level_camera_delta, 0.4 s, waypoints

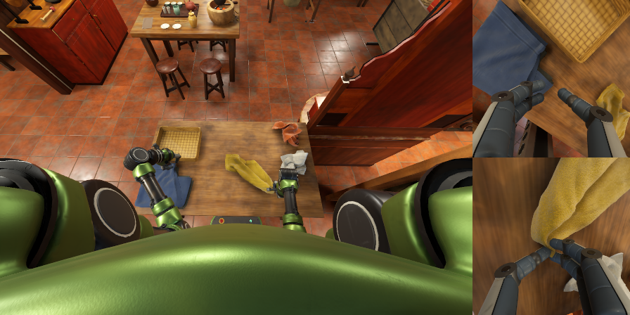R 247 962 223, -3 96 27, -9 -27 96, 0, tips 0 -9 142, 12 6 145, -12 3 146. L -337 781 316, -3 99 14, 82 -6 58, 19, tips 0 19 146, 12 -17 146, -12 -18 146. Base. Head 0 66. Camera 1813, 0 91 41, 100 0 0

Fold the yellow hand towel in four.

R526509477493500499500t500527483i500478488m500475485 L500500500500500500501t500500500i500500500m500500500 B500500500 E501500
